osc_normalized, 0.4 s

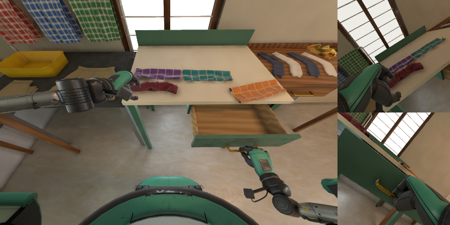R 291 -353 742, 58 0 -82, 82 0 58, 0, tips 15 45 122, 17 52 125, 7 45 63, -10 43 56, -22 42 51. L 456 127 973, 31 -23 -92, -93 14 -35, 19, tips 15 -23 124, 15 -71 125, 6 -43 74, -10 -40 66, -22 -39 60. Base. Head 0 48. Camera 129 -1 1293, 58 0 -82, 0 -100 0

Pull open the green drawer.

[-0.061, 0.000, 0.000, 0.000, 0.000, 0.000, 1.00, 0.000, 0.000, 0.000, 0.000, 0.000, 0.000, 0.000, 0.000, 0.000, 0.000, 0.000, 0.000, 0.000, 0.000, 0.000, 0.000, 0.000, 0.000, 0.000, 0.000, 0.000, 0.60, 0.000, 0.000, 0.000, 0.000, 0.000, 0.000, 0.000, 0.000, 0.000, 0.000, 0.000, 0.000, 0.000, 0.000, 0.000, 0.000, 0.000, 0.000, 0.000, 0.000]
